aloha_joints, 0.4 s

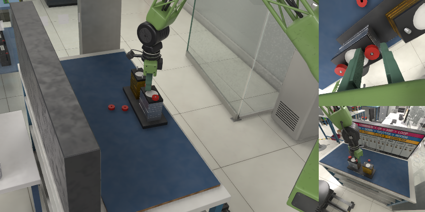R joints 1 47 110 1 23 -36, 817 -14 131, 0 0 -100, 57 -82 0, 34. Torso joints 813. Base. Camera 181 993 973, 39 -68 -62, -83 -56 9
[0.020, 0.820, 1.925, 0.010, 0.394, -0.636, 0.32, 0.813, 0.000, 0.000, 0.000]

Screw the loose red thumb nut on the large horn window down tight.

[0.017, 0.820, 1.926, -0.006, 0.390, -1.273, 0.32, 0.813, 0.000, 0.000, 0.000]
